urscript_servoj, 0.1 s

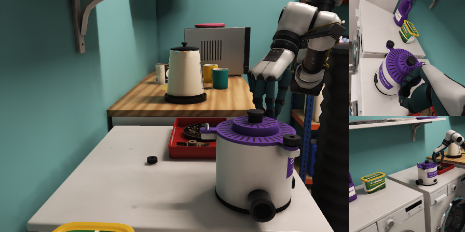R joints 9 7 120 -10 -95 26, 439 -304 166, 1 0 -100, 88 -48 0, 20, tips 16 28 124, 24 62 126, 6 64 125, -10 41 57, -22 42 52. Torso joints 460. Base. Camera 1133 -267 354, -89 -35 -28, -36 93 -3
servoj([0.1515, 0.1244, 2.0888, -0.1762, -1.6580, 0.4484])
rq_move(201)
set_thumb([0.016, 0.028, 0.124])
set_index([0.024, 0.062, 0.126])
set_middle([0.006, 0.064, 0.125])
set_ring([-0.010, 0.041, 0.057])
set_little([-0.022, 0.042, 0.052])
set_torso([0.460])
set_base([0.000, 0.000, 0.0000])

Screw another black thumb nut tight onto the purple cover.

servoj([0.1870, 0.0258, 2.0275, -0.3915, -1.6858, 0.5629])
rq_move(238)
set_thumb([0.016, 0.030, 0.124])
set_index([0.024, 0.060, 0.126])
set_middle([0.006, 0.063, 0.125])
set_ring([-0.009, 0.041, 0.057])
set_little([-0.021, 0.041, 0.052])
set_base([0.000, 0.000, 0.0006])
